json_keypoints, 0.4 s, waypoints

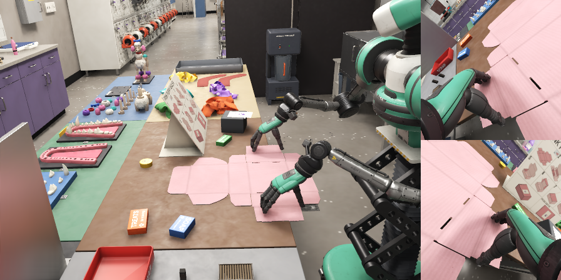R 476 -214 818, -1 1 -100, 100 0 -1, 96, tips 15 -12 123, 21 106 124, 4 104 125, -13 107 122, -28 104 102. L 483 211 818, -2 -1 -100, -100 2 2, 96, tips 15 12 123, 21 -106 124, 4 -107 125, -13 -107 122, -28 -104 102. Base. Camera 663 1177 1476, 4 -92 -40, -100 -2 -5
{"right": {"points": [477.3, -216.0, 937.9, 418.4, -214.1, 818.3, 534.4, -214.4, 817.5], "thumb": [15.0, -12.3, 123.0], "index": [21.1, 105.7, 124.2], "middle": [3.8, 104.0, 125.4], "ring": [-12.5, 106.7, 121.6], "little": [-28.2, 104.4, 102.2]}, "left": {"points": [485.0, 211.4, 938.4, 424.7, 211.9, 819.5, 540.7, 209.5, 817.3], "thumb": [15.1, 12.3, 123.0], "index": [21.1, -105.7, 124.2], "middle": [4.3, -106.6, 125.4], "ring": [-12.5, -106.9, 121.6], "little": [-28.2, -104.4, 102.2]}, "base": [0.0, 0.0, 0.000]}

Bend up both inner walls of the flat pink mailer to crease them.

{"right": {"points": [478.0, -216.7, 931.6, 415.9, -214.3, 813.6, 531.8, -215.0, 809.7], "thumb": [14.9, -12.0, 123.1], "middle": [3.8, 98.0, 127.4]}, "left": {"points": [485.9, 211.4, 933.2, 422.8, 211.7, 815.9, 538.7, 209.6, 810.8], "thumb": [15.0, 12.0, 123.1], "middle": [3.7, -98.2, 127.0], "ring": [-12.5, -105.9, 121.6]}, "base": [0.2, 0.0, 0.000]}
